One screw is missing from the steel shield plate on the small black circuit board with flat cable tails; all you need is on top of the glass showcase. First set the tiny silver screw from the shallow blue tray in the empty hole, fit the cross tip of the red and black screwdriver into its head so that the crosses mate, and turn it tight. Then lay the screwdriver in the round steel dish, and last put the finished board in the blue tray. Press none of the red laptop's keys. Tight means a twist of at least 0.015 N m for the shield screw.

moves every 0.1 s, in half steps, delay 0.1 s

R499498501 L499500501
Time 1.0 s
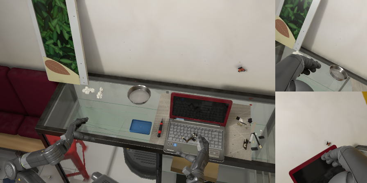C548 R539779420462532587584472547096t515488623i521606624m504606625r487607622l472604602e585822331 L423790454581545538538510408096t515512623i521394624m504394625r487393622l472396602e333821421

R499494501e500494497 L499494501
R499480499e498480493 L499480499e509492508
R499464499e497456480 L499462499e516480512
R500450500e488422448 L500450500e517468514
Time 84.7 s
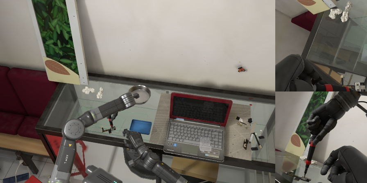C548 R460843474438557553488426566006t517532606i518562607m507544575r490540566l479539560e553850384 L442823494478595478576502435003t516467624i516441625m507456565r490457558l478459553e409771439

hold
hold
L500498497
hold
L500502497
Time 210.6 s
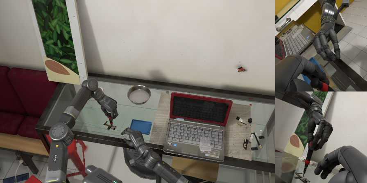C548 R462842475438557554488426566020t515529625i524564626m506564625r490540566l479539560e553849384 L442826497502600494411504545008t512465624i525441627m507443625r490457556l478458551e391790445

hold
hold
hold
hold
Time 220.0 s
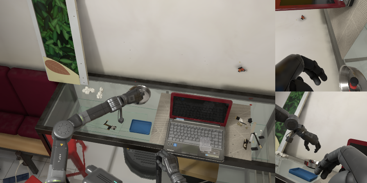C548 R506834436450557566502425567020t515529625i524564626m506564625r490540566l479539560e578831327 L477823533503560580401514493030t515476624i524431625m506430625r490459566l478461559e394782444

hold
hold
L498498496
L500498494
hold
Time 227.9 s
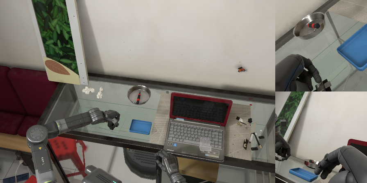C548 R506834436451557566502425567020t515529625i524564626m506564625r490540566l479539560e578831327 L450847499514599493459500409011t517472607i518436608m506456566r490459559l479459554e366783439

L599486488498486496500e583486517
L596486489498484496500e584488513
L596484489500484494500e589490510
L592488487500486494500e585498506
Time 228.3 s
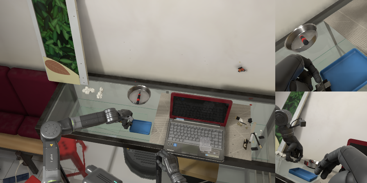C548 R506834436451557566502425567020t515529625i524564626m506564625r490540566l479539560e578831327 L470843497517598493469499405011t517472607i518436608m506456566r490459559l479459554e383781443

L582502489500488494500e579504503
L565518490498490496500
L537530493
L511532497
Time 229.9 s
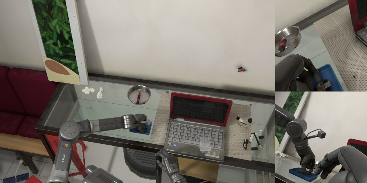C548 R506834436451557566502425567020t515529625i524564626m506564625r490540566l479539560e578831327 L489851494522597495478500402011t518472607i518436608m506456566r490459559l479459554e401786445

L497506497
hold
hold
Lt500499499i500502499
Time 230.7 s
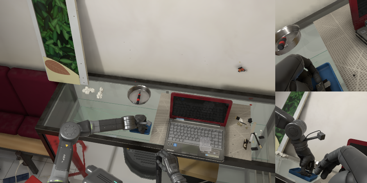C548 R506834436451557566502425567020t515529625i524564626m506564625r490540566l479539560e578831327 L489852494522597495479500402011t518472607i518436608m506456566r490459559l479459554e400786445

Lt500504501i500496500
Lt499504500
Lt499504500
hold
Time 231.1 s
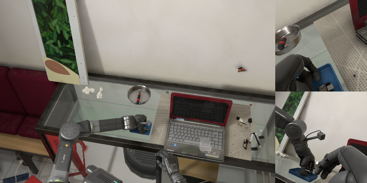C548 R506834436450557566502425567020t515529625i524564626m506564625r490540566l479539560e578831327 L489852495522597495479500402016t518475607i518432608m506456566r490459559l479459554e400786445

hold
hold
hold
L497474497
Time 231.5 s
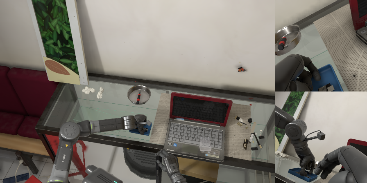C548 R506834436450557566502425567020t515529625i524564626m506564625r490540566l479539560e578831327 L489852495522597495479500402019t517478607i518432608m506456566r490459559l479459554e400786445

L497448494500502500500t499500500e497468494
L491422486507504501500t500498500m500500503r500500502l500500502
L484412474516504504500t500501499i499496499m500500505l500500503
L476414458523506505500t499507500i498491500m500500506
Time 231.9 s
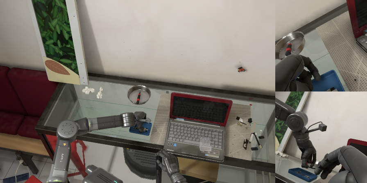C548 R506834436450557566502425567020t515529625i524564626m506564625r490540566l479539560e578831327 L488842493521598498477503403018t517477607i518431608m506457568r490459560l479459554e399781444

L470424447529508508500t499509501i498490501m500500505r500500502
L467432442531510508500l500500502e460438476
L467434442531510508500r499500502e462440473
L469440446529510508500m500500501r499500502e468448473
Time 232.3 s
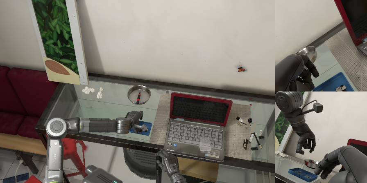C548 R506834436450557566502425567020t515529625i524564626m506564625r490540566l479539560e578831327 L483828485518597514472519406031t516485608i516422609m506457573r490459562l479459557e391769440

L472448451527508506500l500501501
L478458462520506505500r500500502
L484468474513504504500
L490482485507502501500r500501501l501501501
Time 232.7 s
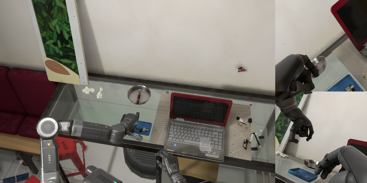C548 R506834436450557566502425567020t515529625i524564626m506564625r490540566l479539560e578831327 L478817475515594532466535413032t516486608i516421609m506457574r490459564l478460559e385760435

Lr500501501
hold
hold
hold
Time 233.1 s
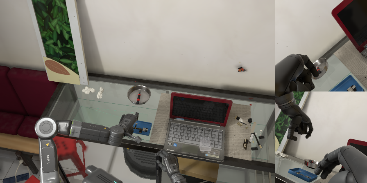C548 R506834436450557566502425567020t515529625i524564626m506564625r490540566l479539560e578831327 L477815474515593534465538414032t516486608i516421609m506457574r490460566l479461560e384759434

hold
L497498503
hold
hold
hold
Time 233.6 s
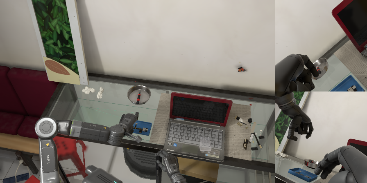C548 R506834436451557566502425567020t515529625i524564626m506564625r490540566l479539560e578831327 L477815474515593534465537414032t516486608i516421609m506457574r490460566l479461560e384759434

hold
hold
hold
hold
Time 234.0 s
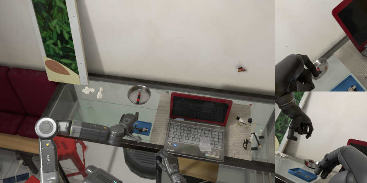C548 R506834436451557566502425567020t515529625i524564626m506564625r490540566l479539560e578831327 L477815474515593534465537414032t516486608i516421609m506457574r490460566l479461560e384759434

hold
hold
hold
hold
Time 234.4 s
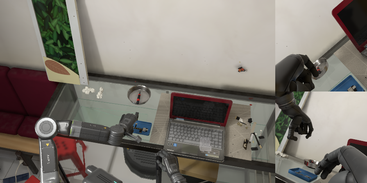C548 R506834436451557566502425567020t515529625i524564626m506564625r490540566l479539560e578831327 L477815474515593534465537414032t516486608i516421609m506457574r490460566l479461560e384759434

done
